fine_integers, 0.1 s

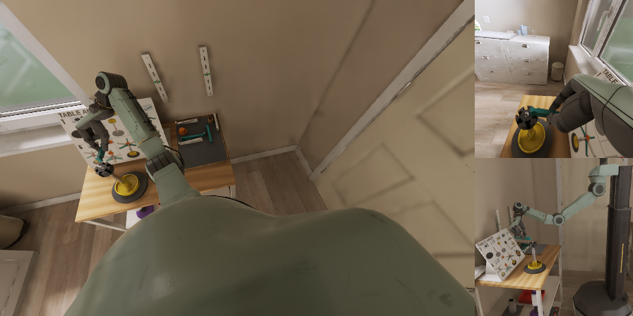R 686 256 249, -43 23 -88, 53 85 -4, 0, tips 19 45 148, 22 69 150, 8 54 76, -14 52 68. Base. Camera 89 -32 797, 45 -25 -86, -49 -87 0
68636,25615,24886,-7409,-25397,-1412,0,1912,4535,14791,2232,6887,15001,810,5450,7614,-1366,5218,6765,0,0,0

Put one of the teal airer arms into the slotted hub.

68661,25861,23874,-7383,-25400,-1561,0,2812,8335,12891,2932,3187,13001,807,5362,7656,-1365,5226,6768,-1,0,0
